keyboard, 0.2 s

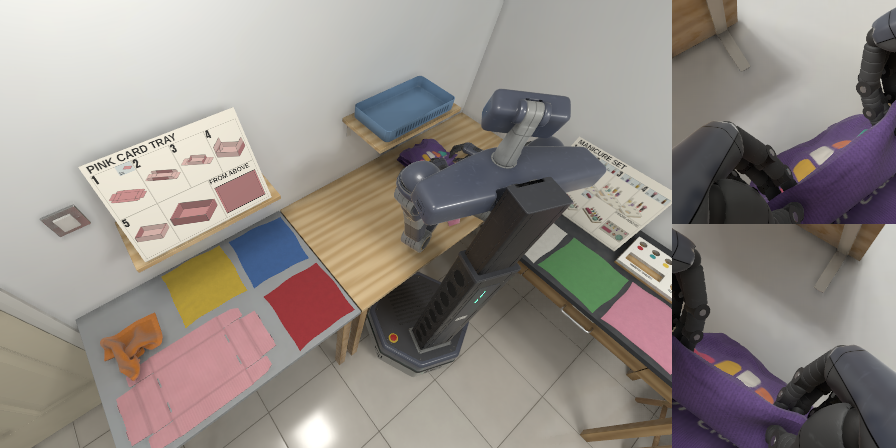R 596 1142 1219, -55 78 29, -60 -61 52, 5, tips 17 41 122, 20 60 125, 4 61 125, -12 57 122, -28 59 109. L 495 1142 1147, -8 78 62, 28 61 -74, 3, tips 17 -40 123, 21 -59 125, 4 -58 125, -13 -54 122, -28 -56 110. Base. Camera 1225, 2 81 58, 100 -2 0

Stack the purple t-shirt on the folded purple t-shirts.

R> d2 f10 s4 x5 L> d2 f12 s3 k1 x3
